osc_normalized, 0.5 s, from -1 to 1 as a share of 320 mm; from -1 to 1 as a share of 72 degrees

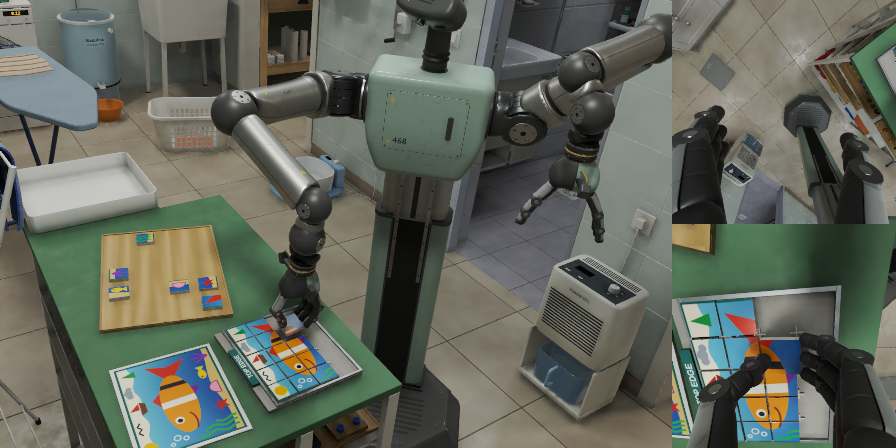R 506 -220 57, -4 -11 -99, -71 70 -5, 33, tips 0 -24 145, 23 26 147, 0 26 147, -23 26 147. L 454 305 381, 0 0 -100, 0 -100 0, 126, tips 0 76 145, 23 -74 147, 0 -74 147, -23 -74 147. Base. Camera 1637 46 1003, -85 -14 -51, -20 98 7

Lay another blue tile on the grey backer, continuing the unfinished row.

[0.008, -0.006, -0.045, -0.004, -0.014, 0.000, 0.72, 0.000, 0.000, 0.000, 0.000, 0.000, 0.000, 0.000, 0.000, 0.000, 0.000, 0.000, 0.000, 0.000, 0.000, 0.000, 0.000, 0.000, 0.000, -1.00, 0.000, 0.000, 0.000, 0.000, 0.000, 0.000, 0.000, 0.000, 0.000, 0.000, 0.000, 0.000, 0.000, 0.000, 0.000]
